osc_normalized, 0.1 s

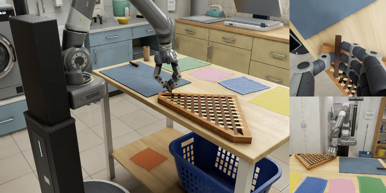R 437 -214 83, 7 -4 -100, 78 -62 8, 8, tips 0 -17 175, 30 14 178, 0 14 178, -30 14 178. Base. Camera -572 -1050 612, 65 64 -42, 70 -72 -2

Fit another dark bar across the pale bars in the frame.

[-0.032, -0.143, -0.018, 0.002, 0.002, -0.114, 1.00, 0.000, 0.000, 0.000, 0.000, 0.000, 0.000, 0.000, 0.000, 0.000, 0.000, 0.000, 0.000, 0.000, 0.000, 0.000]
